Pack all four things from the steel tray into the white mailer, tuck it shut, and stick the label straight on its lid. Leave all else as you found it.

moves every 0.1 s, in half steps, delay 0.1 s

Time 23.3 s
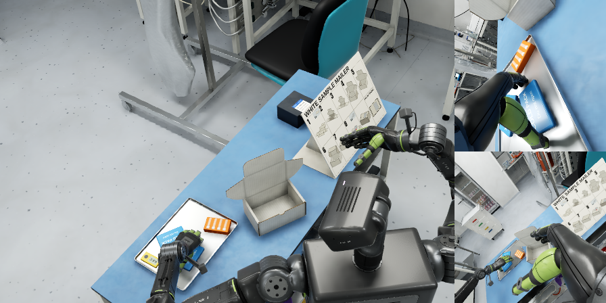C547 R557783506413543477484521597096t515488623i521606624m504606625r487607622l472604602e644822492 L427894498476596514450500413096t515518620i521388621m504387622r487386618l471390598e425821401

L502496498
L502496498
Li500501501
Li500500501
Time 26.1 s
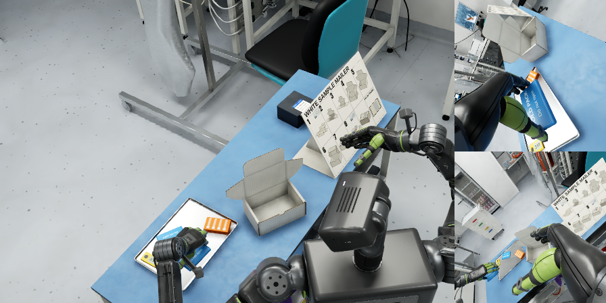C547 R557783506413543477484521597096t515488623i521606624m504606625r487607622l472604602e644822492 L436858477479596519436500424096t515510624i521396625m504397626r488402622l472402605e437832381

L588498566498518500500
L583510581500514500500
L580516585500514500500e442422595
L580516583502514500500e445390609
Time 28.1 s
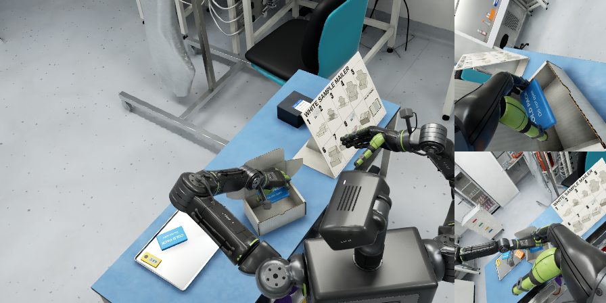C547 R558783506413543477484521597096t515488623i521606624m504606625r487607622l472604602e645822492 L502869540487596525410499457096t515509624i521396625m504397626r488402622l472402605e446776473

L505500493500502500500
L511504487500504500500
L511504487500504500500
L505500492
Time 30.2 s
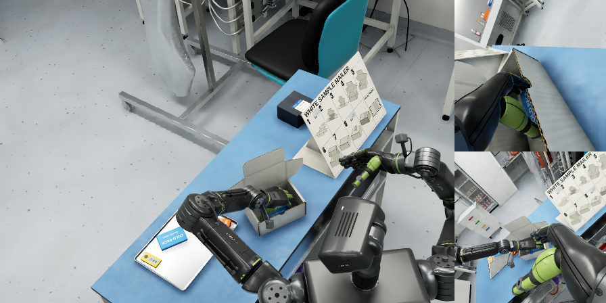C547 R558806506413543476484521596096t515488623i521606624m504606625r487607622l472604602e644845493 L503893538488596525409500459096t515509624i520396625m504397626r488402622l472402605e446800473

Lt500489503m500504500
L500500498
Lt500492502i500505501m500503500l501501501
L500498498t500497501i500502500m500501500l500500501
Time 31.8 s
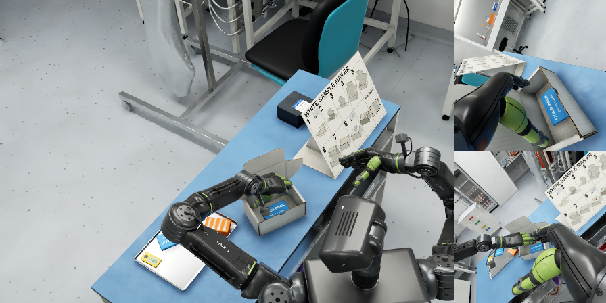C547 R558806506413542476484521596096t515488623i521606624m504606625r487607622l472604602e644845492 L500865529488596526409500459096t515517621i520394624m504389623r487388619l472392600e439790459

L431480424498500500500e441536403
L422488431
L420490435
L418490435
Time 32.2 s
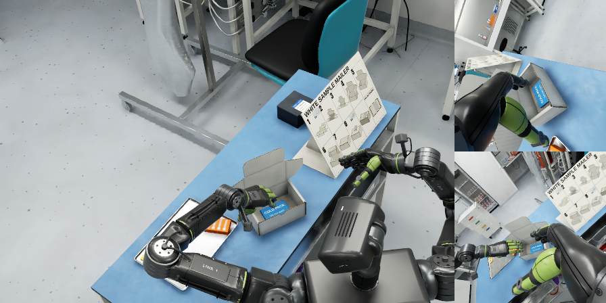C547 R557806506413543476484521597096t515488623i521606624m504606625r487607622l472604602e644845493 L486861514489596526409500459096t515516621i520394624m504389623r487388619l472391599e426797437

L420490437
L435492448
L450496460
L474498478
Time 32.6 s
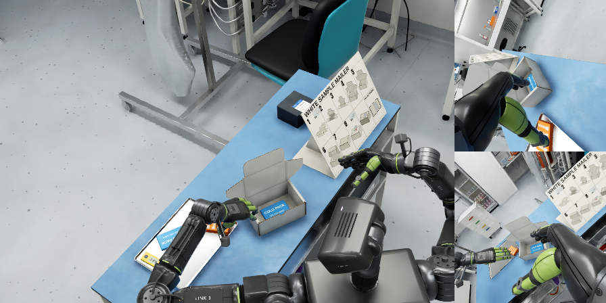C547 R557806506413543477484521597096t515488623i521606624m504606625r487607622l472604602e644845492 L471859502489596526409501459096t515516621i520394624m504389623r487388619l472391599e420821417

L491498493
hold
hold
hold
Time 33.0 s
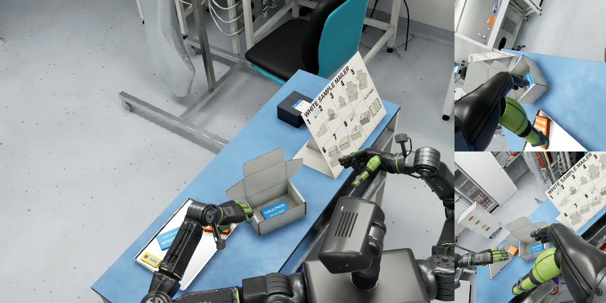C547 R558806506413543477484521596096t515488623i521606624m504606625r487607622l472604602e645845492 L468859500488596525409500459096t515516621i520394624m504389623r487388619l472391599e420827415

L494498501
L481496508502498502500
L463494515504494504500
L442492521507492505500
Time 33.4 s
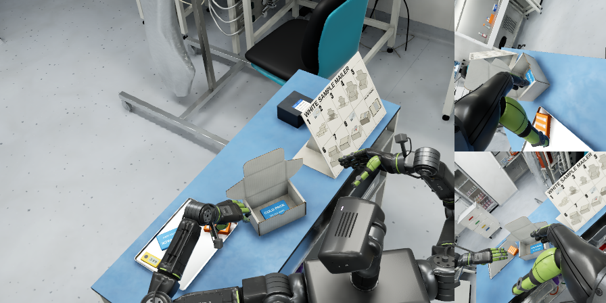C547 R557806506413543477484521597096t515488623i521606624m504606625r487607622l472604602e644845493 L466859501488596526409500458096t515516621i520394624m504389623r487388619l472391599e420827415

L424492525507490505500e502524498
L410492526507490505500e505534506
L400496523505490506500e505536508
L395502521505490506500e505534512
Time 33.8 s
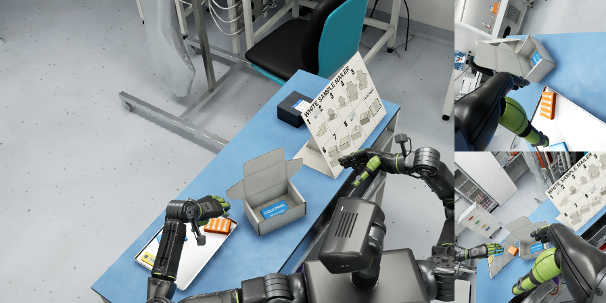C547 R557806506413543477484521596096t515488623i521606624m504606625r487607622l472604602e644845493 L447857507482594529413499452096t515516621i520394624m504389623r487388619l472391599e421832414

L397514517502492504500e508540517
L403518513500494502500e508538527
L415524510498496500500e511540533
L429530510496500498500e511534537
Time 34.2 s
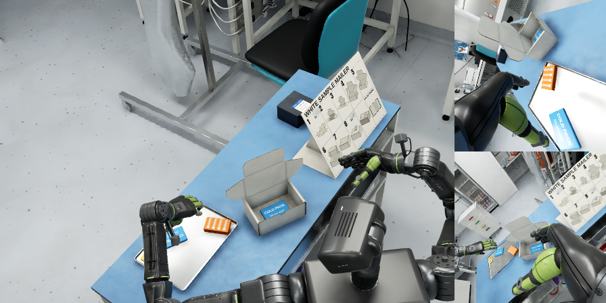C547 R557806506413543477484521597096t515488623i521606624m504606625r487607622l472604602e644845492 L425861511479593529415498447096t515516621i520394624m504389623r487388619l472391599e422840418

L443532511496504498500e512528541
L457532510496508496500e512522543
L471530509496508496500e512520543
L483524510496508496500e509512537
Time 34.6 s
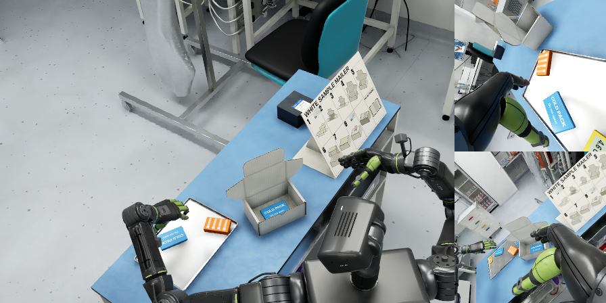C547 R557806506413543477484521597096t515488623i521606624m504606625r487607622l472604602e645845492 L413869514484595527413499451096t515516621i520394624m504389623r487388619l472391599e425847427

L491520509496510496500e509506533
L495514507496508498500e506502528
L498508504498504498500e506502518
hold
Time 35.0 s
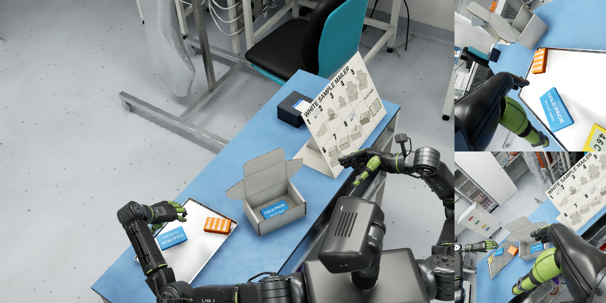C547 R557806506413543477484521597096t515488623i521606624m504606625r487607622l472604602e645845492 L411873515487596525410500456096t515516621i520394624m504389623r487388619l472391599e427849435

L502498500500502500500
L504498498
hold
L502496498
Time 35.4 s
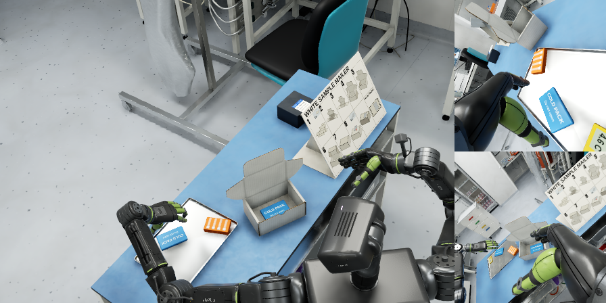C547 R557806506413543477484521597096t515488623i521606624m504606625r487607622l472604602e645845492 L411874516488596525410500457096t515516621i520394624m504389623r487388619l472391599e427849436

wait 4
L502510500t500503499i501492496m500498499r500498499l500498499
L502524502
L502540504500502500500t500502499
L501548506500504502500
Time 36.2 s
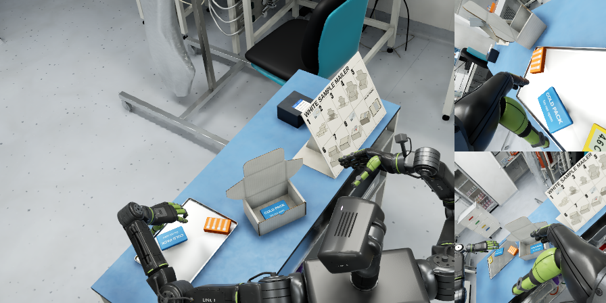C547 R557806506413543477484521597096t515488623i521606624m504606625r487607622l472604602e645845492 L411875516488596525410500457096t515518620i521391623m504388623r487387618l472390598e427850436

L501550506500504502500i500495497
L503548506502504500500
L502542502
L502534500
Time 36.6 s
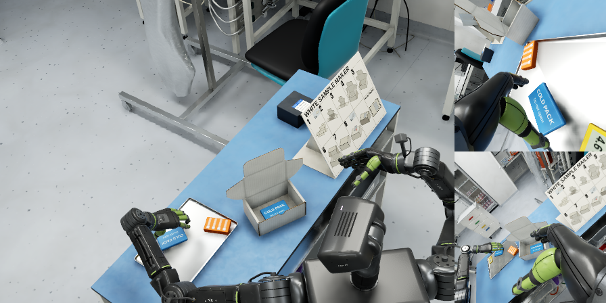C547 R557806506413543477484521596096t515488623i521606624m504606625r487607622l472604602e645845492 L411887518489596525408500460096t515519620i521389622m504387622r487386618l472389598e429854437

L502524498
L502516498
hold
Li501496497
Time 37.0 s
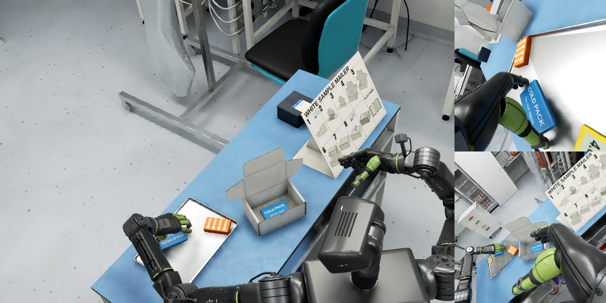C547 R557806506413543477484521596096t515488623i521606624m504606625r487607622l472604602e645845492 L411893518489596526408500460096t515519620i521389622m504387622r487386618l472389598e430856437

Li501495497
Li501495496
Lt500495502i501509503m500507503r500506503l500509506
L502498500t500487505i500511504m500513503r500512504l501513508
L502494498m500512502r500511503
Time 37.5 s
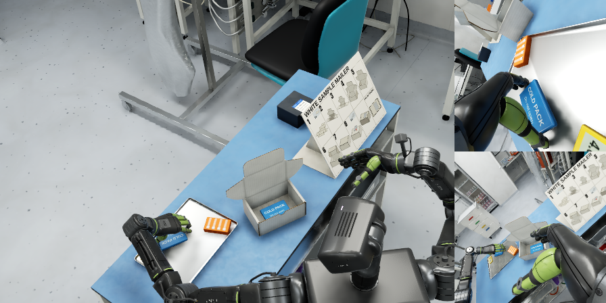C547 R557806506413543477484521597096t515488623i521606624m504606625r487607622l472604602e645845492 L411893518489596526408501460096t515517621i521392623m504391624r487390620l472395602e430856437

L502498498498500502500i501506501r500508501l500504502
Lt500501500i501501501m500500501r500506500l500501501
L500500498t500496501i501502501m500501501
Lt500490502i500504501m500502500
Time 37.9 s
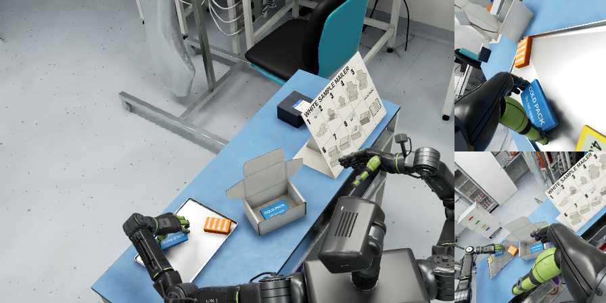C547 R557806506413543477484521596096t515488623i521606624m504606625r487607622l472604602e644845492 L411893518489596526408500460096t515514622i520396625m504399625r488402621l472403606e430856437

Lt500488503i500506502m500504500
L502500498t500491502i500507502
Lt500488503i500512502m500510500r500506500l500503502
L502498498
L502492498
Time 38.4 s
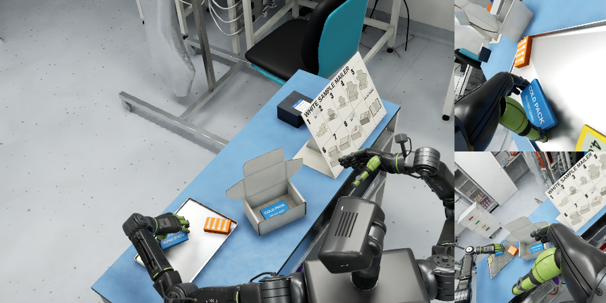C547 R557806506413543477484521596096t515488623i521606624m504606625r487607622l472604602e644845492 L411893518489596526408501460096t515511623i520397625m504399625r487404621l472403606e430856437

L500480498t500486503r500501500
L502450498i501506501
L510422495
L537418489
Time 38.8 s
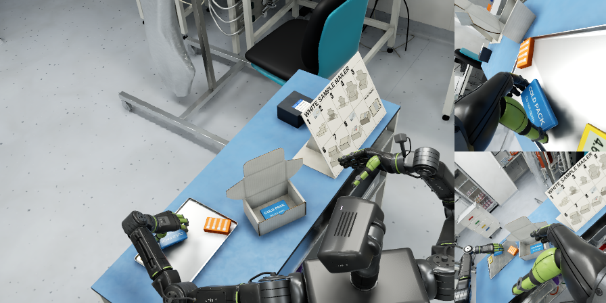C547 R557806506413543476484521596096t515488623i521606624m504606625r487607622l472604602e644845492 L411888518489596525408500460096t515512623i520400625m504400625r487407621l473407608e430854437

L567426482
L588442478
L600452475
L606456475t499486503
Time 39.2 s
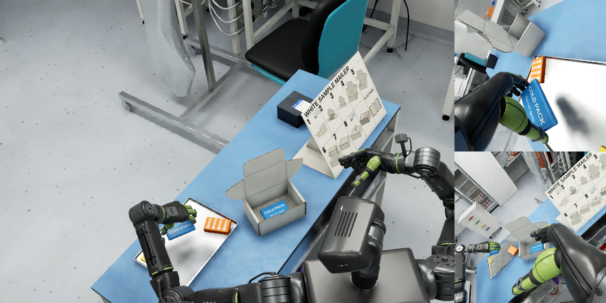C547 R557806506413543477484521597096t515488623i521606624m504606625r487607622l472604602e645845492 L423873515488596526408499460096t515512623i521400625m504400625r487407621l473407608e428853432

L606456475
L606456475
L606456475
L606456475
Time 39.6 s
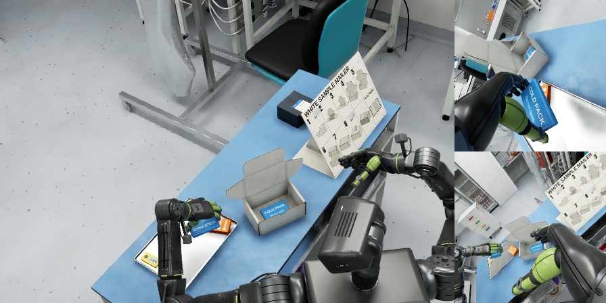C547 R557806506413543476484521596096t515488623i521606624m504606625r487607622l472604602e645845492 L445864510488596525408499460096t515512623i521400625m504400625r487407621l473407608e428854428

L606454475
L606456475
L604456477500498498500
L607462486t498487503r501500500
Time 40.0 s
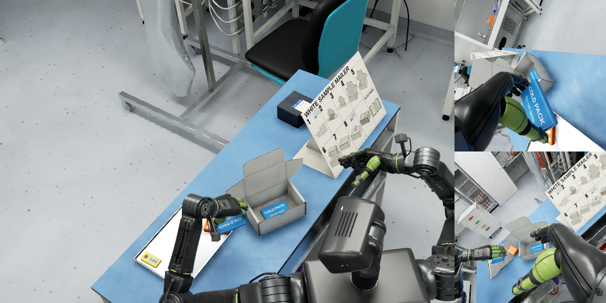C547 R557806506413543476484521596096t515488623i521606624m504606625r487607622l472604602e644845492 L465856505488596525408499460096t515512623i521400625m504400625r487407621l473407608e427852431

L606472501e523498582
L591498534
L574522566
L554540586500500500500
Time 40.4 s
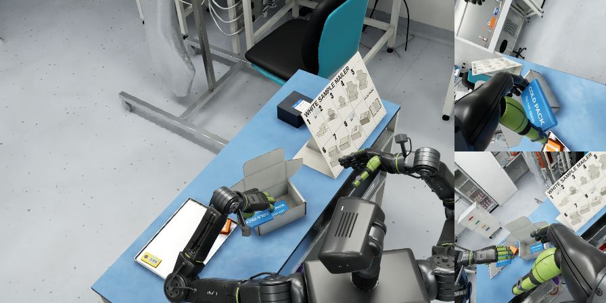C547 R557806506413543477484521597096t515488623i521606624m504606625r487607622l472604602e644845493 L490851506488596525409500459096t514512623i521400625m504400625r488407621l473407608e432852447

L538550593
L533554595
L528552592
L525542578t501487503i499505501
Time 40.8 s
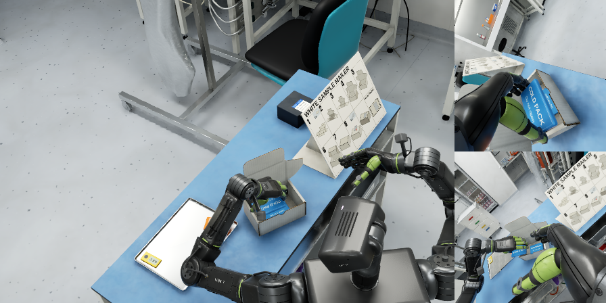C547 R557806506413543477484521596096t515488623i521606624m504606625r487607622l472604602e644845493 L499861525488596524409499459096t514512623i521400625m504400625r488407621l473407608e442857461

L517532559502498500500
L509518529
hold
hold
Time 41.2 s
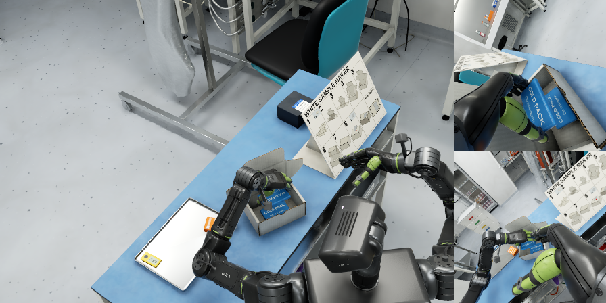C547 R558806506413543477484521596096t515488623i521606624m504606625r487607622l472604602e644845493 L503868538488596524409499458096t515512623i520400625m504400625r488407621l473407608e449859467

hold
L500498500
hold
L502514502
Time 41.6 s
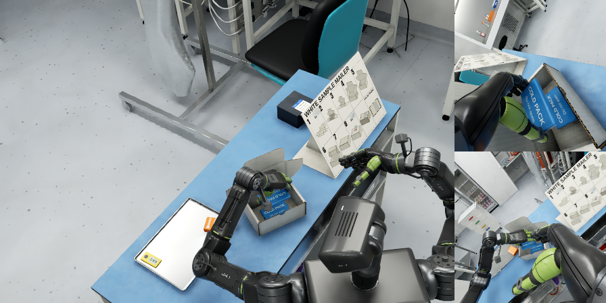C547 R558806506413543477484521597096t515488623i521606624m504606625r487607622l472604602e644845493 L503869538488596525409500458096t515512623i520400625m504400625r488407621l473407608e449859467

L505544506
L504568504500502500500
L502574502
L500566500
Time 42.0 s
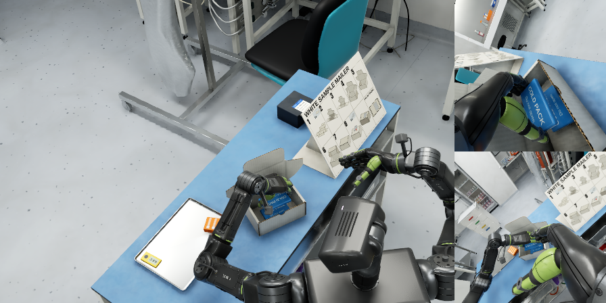C547 R558806506413543477484521596096t515488623i521606624m504606625r487607622l472604602e644845493 L504877539488596525409500459096t515512623i520400625m504400625r488407621l473407608e450863464

L500552498t498487503m501508500r499500501
L500532498
L502514498
L502500498
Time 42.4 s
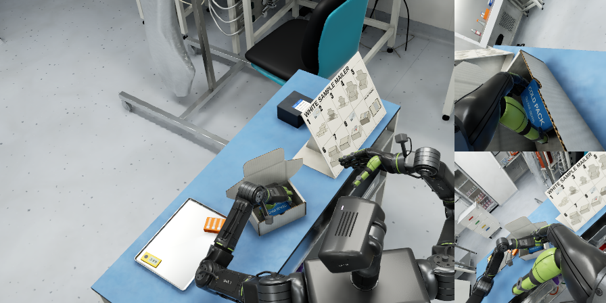C547 R558806506413543477484521596096t515488623i521606624m504606625r487607622l472604602e644845493 L504889539489596525409500459096t515512623i520400625m504400625r488406622l473407608e450868460

hold
Lt501487503i500505501
Lt500494502i500502501m500504501l500499500
L500496498t499500500i499500500m500501500l500499500
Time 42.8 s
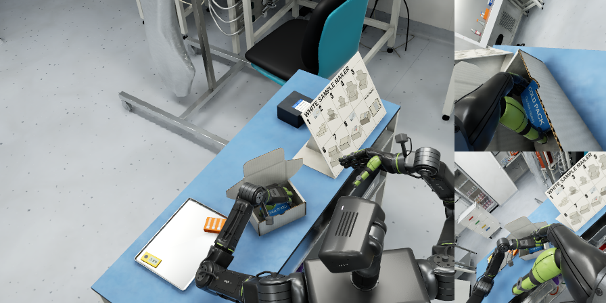C547 R558806506413543477484521596096t515488623i521606624m504606625r487607622l472604602e644845493 L504889539488596525409500459096t514512623i520400625m504400625r487406622l473407608e450868460

L500490498t500502499i500498500m500498500r500498500l500498499
L500480498t500504498m500496500r500495500l500497499
L500466498t500508495i500490496m500489497r500489500l499490495
L502448498t501504498i501491497r500486497l500488494
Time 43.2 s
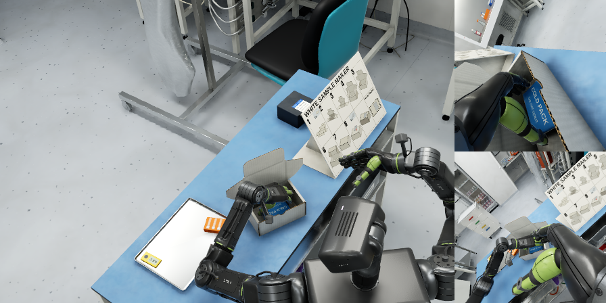C547 R558806506413543477484521596096t515488623i521606624m504606625r487607622l472604602e644845493 L504887539488596525409500459096t514516621i520397625m504397625r487403622l473405607e450867461

L500432498t501499500i501494497r500489497
L496416496500502500500m500499500
L473424486502512500500l499496498
L437450473506526501500l499496498
